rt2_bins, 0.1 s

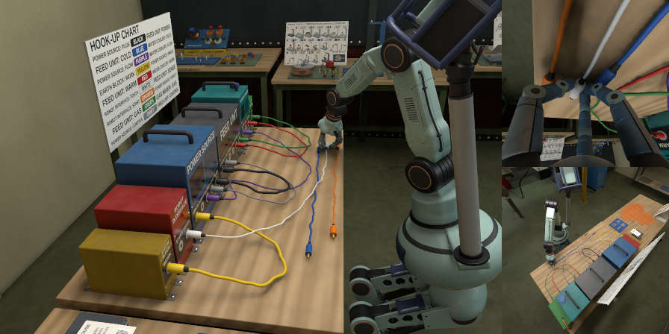R 311 -341 23, 20 -34 -92, 97 -6 24, 10, tips 0 -27 147, 6 3 147, -6 3 147. Base. Camera 279 1212 719, 19 -87 -46, -98 -19 -5

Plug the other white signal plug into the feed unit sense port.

0 128 128 128 128 128 128 207 128 133 125 123 125 122 133 125 122 128 128 128
